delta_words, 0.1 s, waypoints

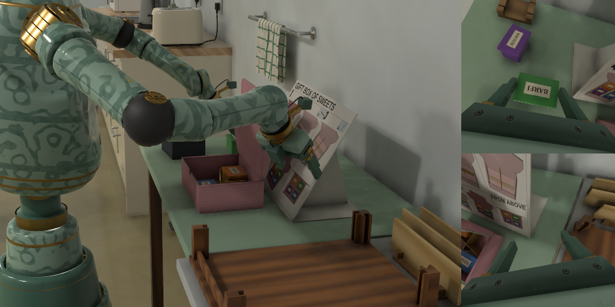R 159 469 1390, 40 80 45, 74 0 -67, 88. L 27 557 1968, 58 80 12, 23 -2 -97, 83. Base. Camera 1412, 0 30 95, 100 -1 0

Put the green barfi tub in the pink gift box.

R left 1 tipaway 0 L left 22 up 25 near 31 tipaway 0 close 10 B500500500
